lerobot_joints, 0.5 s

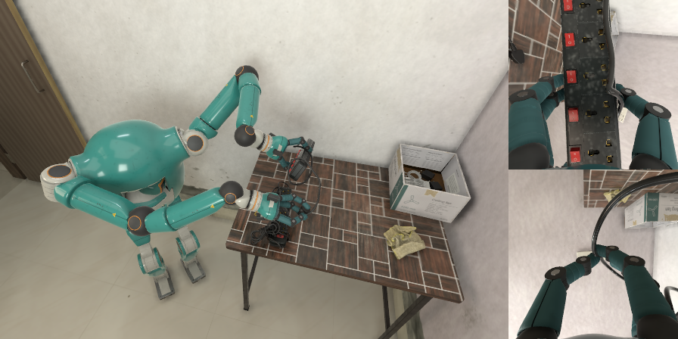R joints 115 -9 -34 50 27 -46 -67, 607 387 288, 58 75 -33, -79 62 1, 2, tips 0 1 142, 12 8 147, -12 33 147. L joints 60 135 -21 133 68 -92 -68, 414 530 325, 37 81 -46, 13 45 88, 62, tips 0 36 144, 12 -45 146, -12 -43 147. Torso joints 354. Camera 977 -9 972, -63 37 -68, 51 86 0
{"right_j1.pos": 115.1, "right_j2.pos": -9.0, "right_j3.pos": -33.9, "right_j4.pos": 49.7, "right_j5.pos": 26.8, "right_j6.pos": -46.0, "right_j7.pos": -67.5, "right_grip.pos": 2, "right_thumb_x.pos": 0.0, "right_thumb_y.pos": 1.0, "right_thumb_z.pos": 141.8, "right_index_x.pos": 11.5, "right_index_y.pos": 7.5, "right_index_z.pos": 146.8, "right_middle_x.pos": -11.5, "right_middle_y.pos": 32.8, "right_middle_z.pos": 146.6, "left_j1.pos": 59.7, "left_j2.pos": 135.1, "left_j3.pos": -21.1, "left_j4.pos": 133.3, "left_j5.pos": 68.0, "left_j6.pos": -91.9, "left_j7.pos": -67.8, "left_grip.pos": 49, "left_thumb_x.pos": 0.0, "left_thumb_y.pos": 35.6, "left_thumb_z.pos": 144.1, "left_index_x.pos": 11.5, "left_index_y.pos": -44.7, "left_index_z.pos": 146.3, "left_middle_x.pos": -11.5, "left_middle_y.pos": -42.7, "left_middle_z.pos": 146.5, "t1.pos": 354.2}

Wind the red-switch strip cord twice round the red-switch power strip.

{"right_j1.pos": 115.5, "right_j2.pos": -10.9, "right_j3.pos": -34.5, "right_j4.pos": 50.2, "right_j5.pos": 24.3, "right_j6.pos": -47.2, "right_j7.pos": -64.6, "right_grip.pos": 0, "right_thumb_x.pos": 0.0, "right_thumb_y.pos": 11.5, "right_thumb_z.pos": 135.2, "right_index_x.pos": 11.5, "right_index_y.pos": -9.4, "right_index_z.pos": 139.0, "right_middle_x.pos": -11.5, "right_middle_y.pos": 32.1, "right_middle_z.pos": 146.5, "left_j1.pos": 65.8, "left_j2.pos": 135.8, "left_j3.pos": -13.5, "left_j4.pos": 128.4, "left_j5.pos": 85.1, "left_j6.pos": -95.7, "left_j7.pos": -68.3, "left_grip.pos": 38, "left_thumb_x.pos": 0.0, "left_thumb_y.pos": 7.1, "left_thumb_z.pos": 135.8, "left_index_x.pos": 11.5, "left_index_y.pos": -16.0, "left_index_z.pos": 141.4, "left_middle_x.pos": -11.5, "left_middle_y.pos": -16.0, "left_middle_z.pos": 142.3, "t1.pos": 354.2}
